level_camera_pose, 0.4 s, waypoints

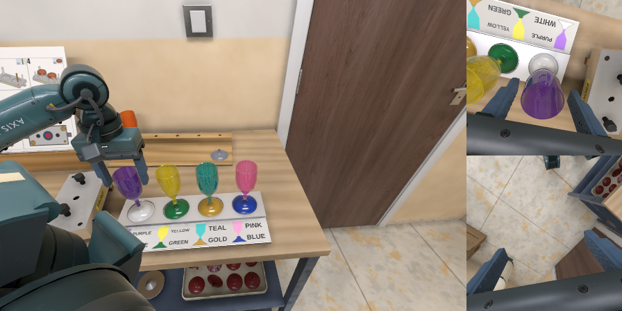R 401 119 61, 0 100 0, -82 0 57, 110. L -241 324 328, 0 100 -1, -100 0 -8, 70. Base. Head 35 38. Camera 453, 0 61 79, 100 0 0
R600530265500600500418500557110 L440581332500600499400500492070 B500500500 E500500

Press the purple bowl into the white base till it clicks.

L440565332499600499400499492070
